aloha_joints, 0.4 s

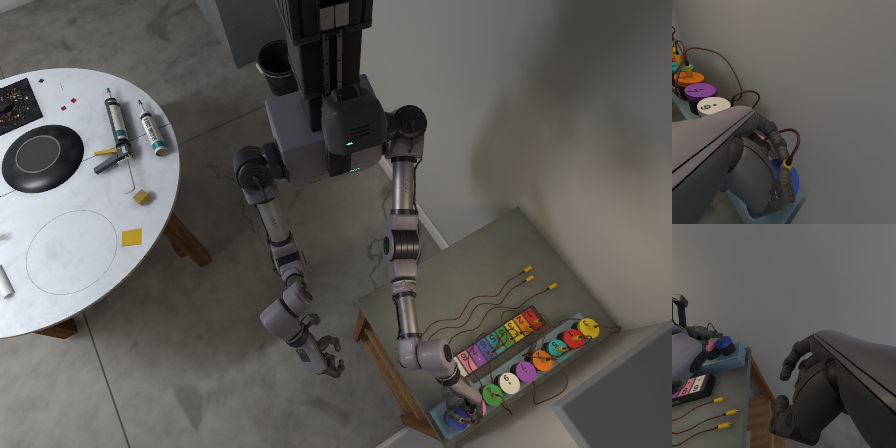R joints 29 -3 120 23 -103 47, 563 -146 206, 9 71 -70, 96 -24 -12, 9, tips 16 30 108, 22 63 110, 5 43 74, -11 40 66, -27 38 60. L joints 58 -18 34 -46 -52 117, 820 111 138, 67 -34 -66, -34 -93 13, 0, tips 15 -35 109, 22 -56 110, 5 -45 63, -12 -43 56, -28 -40 51. Torso joints 513. Base. Camera 652 -183 1367, -37 12 -92, 32 95 -1
[1.012, -0.312, 0.585, -0.799, -0.907, 2.035, 0.00, 0.015, -0.035, 0.109, 0.022, -0.056, 0.110, 0.005, -0.045, 0.063, -0.012, -0.043, 0.056, -0.028, -0.040, 0.051, 0.511, -0.050, 2.091, 0.398, -1.790, 0.820, 0.09, 0.016, 0.030, 0.108, 0.022, 0.063, 0.110, 0.005, 0.043, 0.074, -0.011, 0.040, 0.066, -0.027, 0.038, 0.060, 0.513, 0.000, 0.000, 0.000]

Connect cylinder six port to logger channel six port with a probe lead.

[0.997, -0.312, 0.591, -0.806, -0.900, 2.040, 0.00, 0.018, -0.052, 0.100, 0.021, -0.040, 0.099, 0.005, -0.045, 0.063, -0.012, -0.043, 0.056, -0.027, -0.040, 0.051, 0.509, -0.050, 2.093, 0.398, -1.791, 0.820, 0.10, 0.016, 0.030, 0.108, 0.022, 0.063, 0.110, 0.005, 0.043, 0.074, -0.012, 0.040, 0.066, -0.027, 0.037, 0.060, 0.513, 0.000, 0.000, 0.000]
